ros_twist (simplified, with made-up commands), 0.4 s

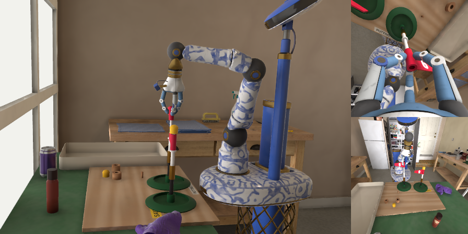R 383 11 329, -4 -17 -98, -17 -97 17, 15, tips 0 -15 146, 15 8 146, -12 7 146. Base. Camera 905 1341 521, -37 -92 -15, -93 37 4

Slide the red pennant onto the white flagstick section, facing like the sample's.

twist: {linear: {x: 0.001, y: -0.001, z: -0.010}, angular: {x: 0.00, y: 0.00, z: 0.00}}
gripper: {position: 0.000}
thumb: {thumb_x: 0.000, thumb_y: 0.000, thumb_z: 0.000}
index: {index_x: 0.000, index_y: 0.000, index_z: 0.000}
middle: {middle_x: 0.000, middle_y: 0.000, middle_z: 0.000}
cmd_vel: {linear: {x: 0.000, y: 0.000}, angular: {z: 0.000}}
